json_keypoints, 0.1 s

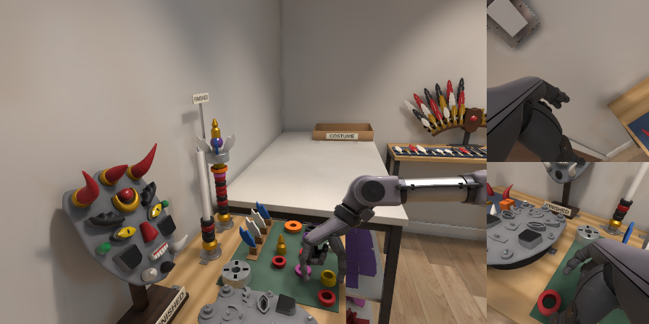R 330 -252 53, -9 40 -91, 99 8 -6, 38, tips 15 10 124, 24 83 126, 5 44 74, -11 40 66, -27 38 59. L 592 424 282, 0 0 -100, -100 0 0, 96, tips 15 12 123, 26 -105 124, 5 -106 125, -16 -106 122, -40 -102 103. Base. Camera 307 264 500, 35 -89 -30, -94 -34 -6
{"right": {"points": [340.7, -300.7, 162.6, 300.6, -254.6, 55.2, 358.7, -249.8, 51.5], "thumb": [14.8, 9.7, 124.1], "index": [23.7, 82.8, 125.9], "middle": [5.0, 43.5, 74.3], "ring": [-11.3, 40.0, 65.8], "little": [-27.1, 37.8, 59.2]}, "left": {"points": [591.7, 424.5, 401.7, 533.6, 424.4, 281.8, 649.6, 424.4, 281.6], "thumb": [15.0, 12.0, 123.1], "index": [25.9, -105.4, 124.4], "middle": [5.0, -106.2, 125.3], "ring": [-16.1, -106.4, 121.7], "little": [-39.7, -102.0, 103.2]}, "base": [0.0, 0.0, 0.000]}

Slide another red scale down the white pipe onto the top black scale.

{"right": {"points": [337.3, -296.3, 146.2, 294.9, -251.0, 39.3, 353.0, -243.7, 35.5], "thumb": [14.7, 9.8, 124.1], "index": [23.6, 83.0, 125.9], "middle": [5.0, 43.5, 74.4], "ring": [-11.5, 40.1, 65.2], "little": [-27.1, 37.8, 59.3]}, "left": {"points": [592.3, 424.5, 402.1, 534.3, 424.5, 282.1, 650.3, 424.5, 282.1]}, "base": [0.0, -0.2, 0.000]}
